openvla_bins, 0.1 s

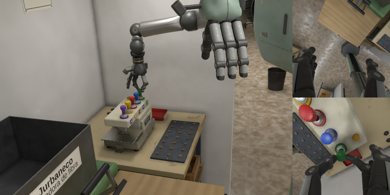R -33 -49 1645, 6 92 39, -66 -26 71, 20, tips 0 -19 144, 23 79 145, 0 18 146, -23 82 144. L 151 -77 643, 7 92 37, -16 -36 92, 126, tips 0 76 145, 23 -74 147, 0 -74 147, -23 -74 147. Base. Camera 803, -7 -92 -37

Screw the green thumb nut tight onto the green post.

128 128 128 128 128 128 41 128 127 128 128 128 128 128 129 128 128 128 128 128 128 128 128 128 128 255 128 128 128 128 128 128 128 128 128 128 128 128 128 128 128
